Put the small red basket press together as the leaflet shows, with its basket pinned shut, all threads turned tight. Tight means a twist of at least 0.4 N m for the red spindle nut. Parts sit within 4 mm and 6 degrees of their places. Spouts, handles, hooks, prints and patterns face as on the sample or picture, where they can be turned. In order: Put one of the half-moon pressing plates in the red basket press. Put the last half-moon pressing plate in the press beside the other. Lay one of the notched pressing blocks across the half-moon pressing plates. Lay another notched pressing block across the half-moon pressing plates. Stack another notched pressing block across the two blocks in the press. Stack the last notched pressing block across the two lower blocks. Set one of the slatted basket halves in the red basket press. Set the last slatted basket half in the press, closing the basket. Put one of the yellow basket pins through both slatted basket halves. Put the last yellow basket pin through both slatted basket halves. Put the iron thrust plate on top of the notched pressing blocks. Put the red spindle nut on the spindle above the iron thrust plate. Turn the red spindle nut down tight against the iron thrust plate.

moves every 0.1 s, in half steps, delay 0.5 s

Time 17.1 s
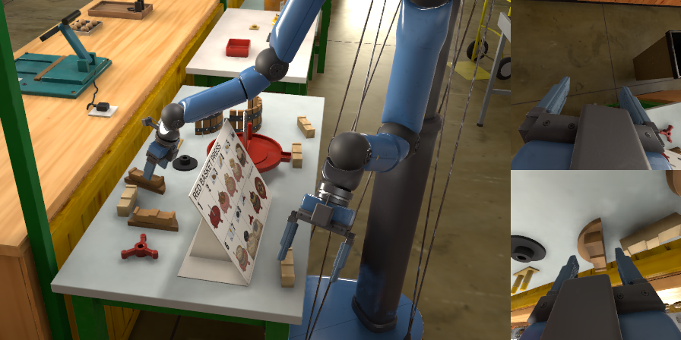C532 R426738620467593517454500411070e514647629 L528675441468580450410492544094e587656534

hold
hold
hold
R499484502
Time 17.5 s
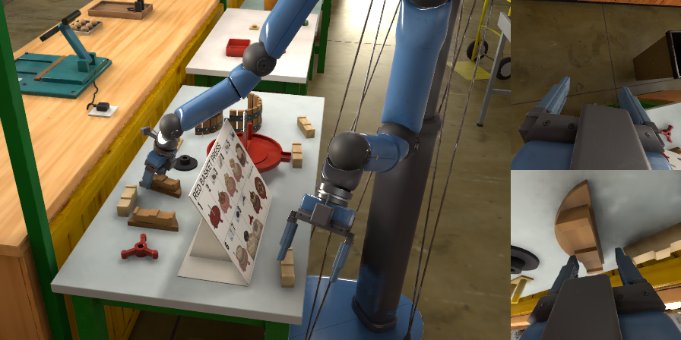C532 R424745620467593517454500411070e506643627 L528675441468580450410492544094e587656534

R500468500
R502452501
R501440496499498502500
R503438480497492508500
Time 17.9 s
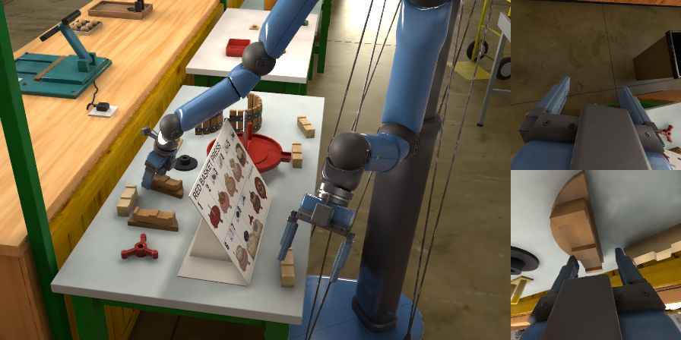C532 R424745621467593517454500411070e506643627 L528675441468580450410492544094e587656534

R509440458496486516500
R512448443493480521500
R512454436487478523500
R511456434484476522500
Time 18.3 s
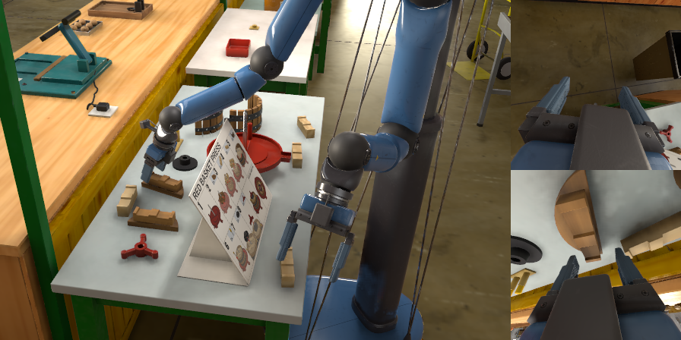C532 R424737621467593517454500411070e512646629 L528675441468580450410492544094e587656534

R513458435482476519500
R512460436479478516500
R512464443478478513500
R509472457482482508500
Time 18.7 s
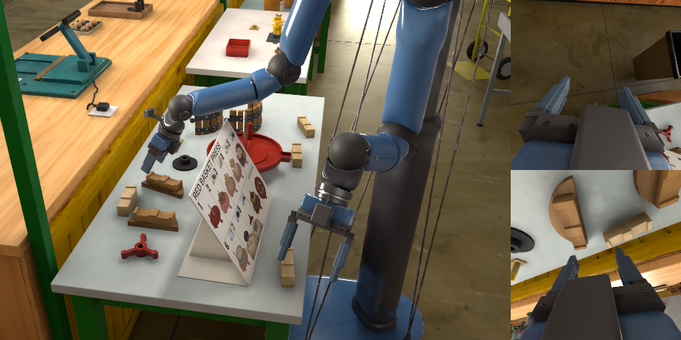C532 R426725611455589508465491407070e525652631 L528675441468580450410492544094e587656534

R506482472488490504500
R503492486495496502500
R501498496
hold
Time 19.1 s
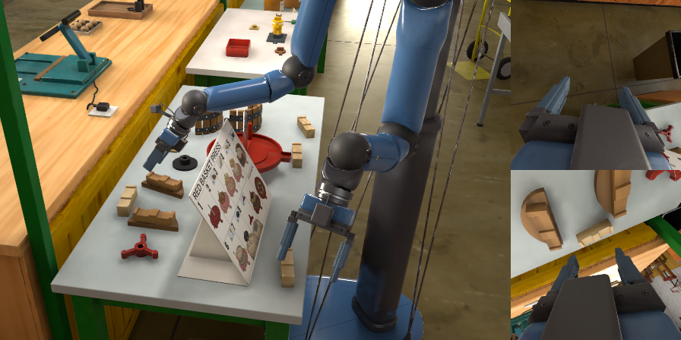C532 R429716597443581487484473405070e535654633 L528675441468580450410492544094e587656534

hold
hold
hold
R499500502
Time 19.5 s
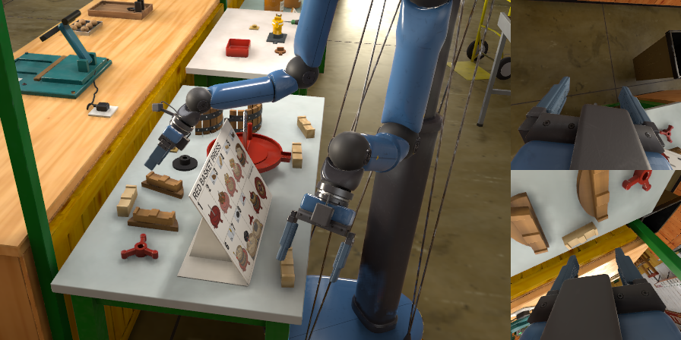C532 R430713592442578477491466406070e538655634 L528675441468580450410492544094e587656534

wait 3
B500500495
B501499482
B501499464
B502499449
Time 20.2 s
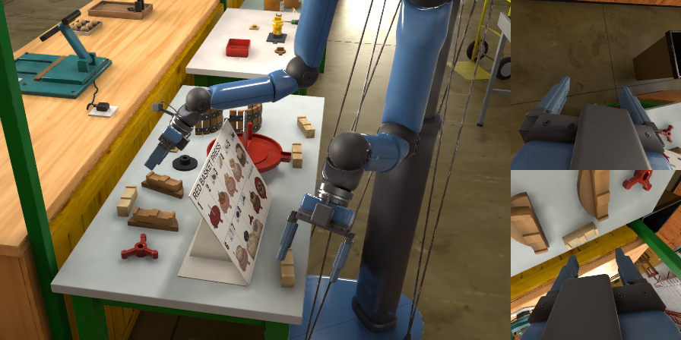C532 R430713592442578477491466406070e538655634 L528675441468580450410492544094e587656534

B503500441
B503500442
B502500450
B501499464
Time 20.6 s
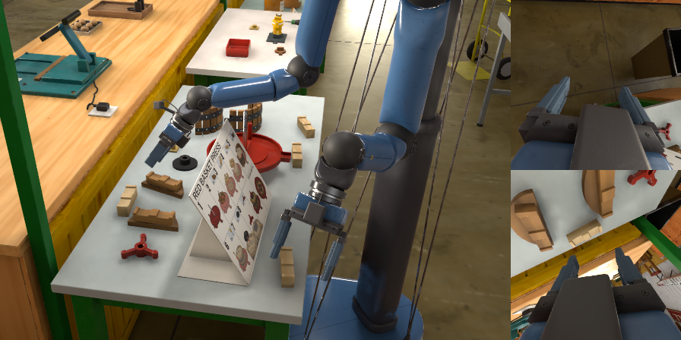C532 R430713598441578480488467407070e539655635 L522676444466580451412491547094e586656534

B501500482
hold
hold
hold
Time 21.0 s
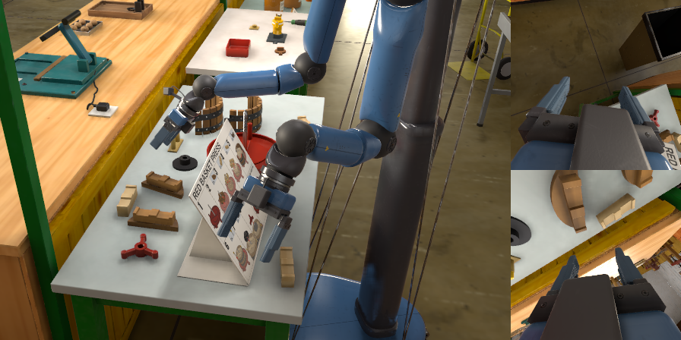C532 R431713625438578490472466410070e545655643 L495675458458580457421492561094e574656536

hold
hold
R505508493506502494500
R511516481511504487500
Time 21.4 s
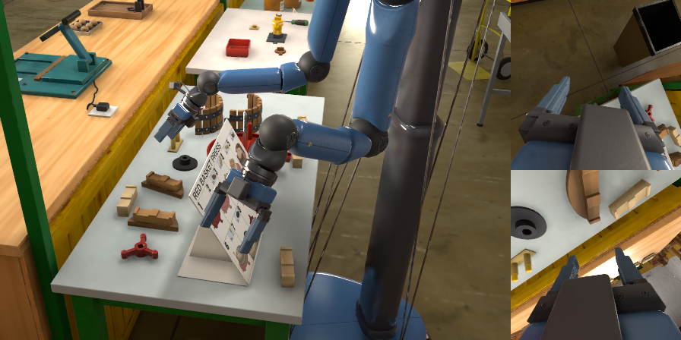C532 R433713633438578493468466412070e548655646 L489675462456580459424492565094e570656537

R515524469516504480500
R519532464518506474500
R521532461515506471500
R521534459513504471500
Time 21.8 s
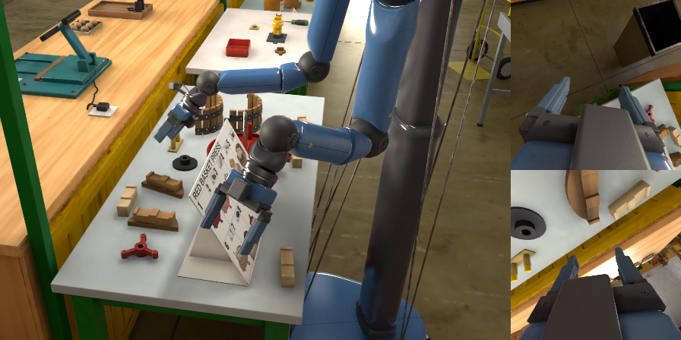C532 R433713632438578494467467411070e548655646 L489675462456580459424492565094e570656537

R522534457509502469500
R523530459504502470500
R518522468500502477500
R512514479499502485500
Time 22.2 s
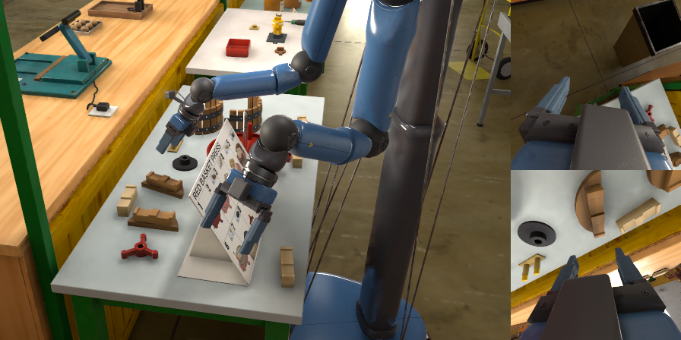C532 R436719626452587506460484410070e542654643 L489675462456580459424492565094e570656537

R506506489
hold
hold
hold
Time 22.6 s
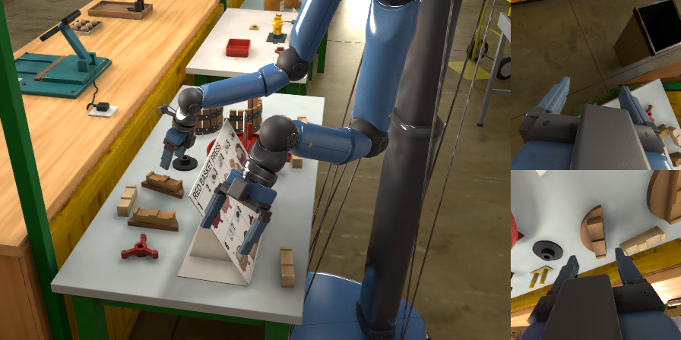C532 R441726617472595512456498410070e531650637 L489675462456580459424492565094e570656537

hold
hold
R499500497
hold
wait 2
